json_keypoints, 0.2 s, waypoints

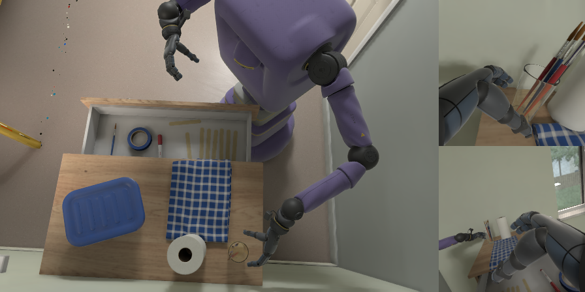R 425 -30 259, -14 88 -46, 91 30 28, 83, tips 17 -11 104, 26 92 107, 7 92 107. L 601 566 89, 72 -36 -60, -45 -89 0, 83, tips 17 11 104, 26 -92 107, 7 -92 107. Camera 653 462 1143, -17 -22 -96, -81 59 0
{"right": {"points": [442.0, -134.8, 314.8, 378.2, -44.8, 244.9, 471.9, -14.5, 273.8], "thumb": [16.7, -10.8, 104.2], "index": [26.3, 91.7, 106.6], "middle": [7.2, 91.7, 106.6]}, "left": {"points": [514.4, 609.7, 160.7, 577.5, 520.7, 89.1, 623.6, 612.3, 89.3], "thumb": [16.8, 10.8, 104.2], "index": [26.3, -91.8, 106.6], "middle": [7.2, -91.8, 106.6]}}

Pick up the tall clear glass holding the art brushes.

{"right": {"points": [441.8, -134.8, 314.7, 378.2, -44.8, 244.9, 471.8, -14.5, 274.0]}, "left": {"points": [535.4, 598.7, 142.8, 601.7, 515.9, 71.1, 641.6, 595.5, 71.3], "thumb": [16.8, -0.2, 105.2], "index": [26.3, -79.8, 106.6], "middle": [7.2, -79.8, 106.6]}}
